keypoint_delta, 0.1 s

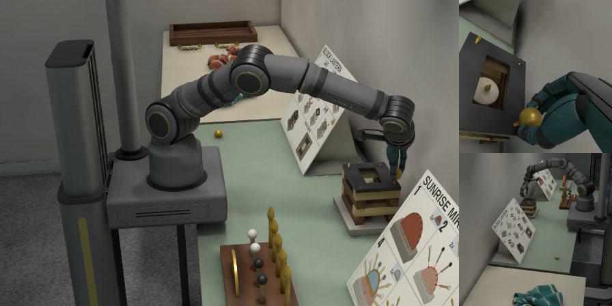R 368 687 1356, 0 100 0, 43 0 90, 21, tips 11 23 104, 17 56 105, 3 57 105. Base. Camera 836, -1 42 91, 100 3 0

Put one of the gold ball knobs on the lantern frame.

R498509500506501513493501486t503519494i500487496m501493497 B500500500
